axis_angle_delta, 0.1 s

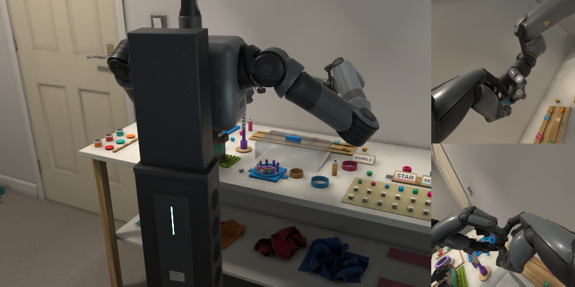R 497 -235 235, -16 84 -52, 95 27 14, 7, tips 17 29 108, 25 60 109, 6 44 65, -13 42 58. L 490 -229 250, 47 -48 -74, -45 59 -66, 10, tips 17 -28 123, 25 -65 125, 6 -44 75, -13 -40 66. Base. Camera -1179 -463 725, 88 29 -38, 30 -95 -3

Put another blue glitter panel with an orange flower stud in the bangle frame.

right gripper: 0.0; thumb: 0.0 0.4 -0.1; index: 0.0 -0.5 -0.2; middle: 0.0 0.0 0.0; ring: 0.0 0.0 0.0
left position: 0.0 0.0 0.0; gripper: 0.6; thumb: 0.0 -0.4 0.0; index: 0.0 0.4 0.0; middle: 0.0 0.0 0.0; ring: 0.0 0.0 -0.1
base: 0.0 0.0 0.0
